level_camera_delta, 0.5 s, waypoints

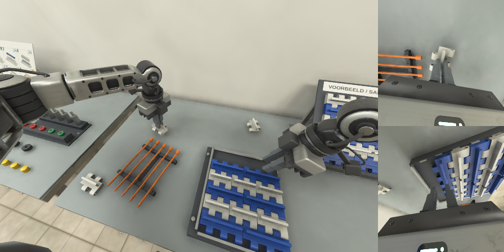R 221 358 211, -36 92 14, -35 0 -94, 21. L -119 399 411, 0 100 0, 61 0 79, 5. Base. Head 10 45. Camera 452, 0 71 71, 100 0 0

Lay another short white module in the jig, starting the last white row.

R527482607494564492500 L604453434500482500495 B500500500
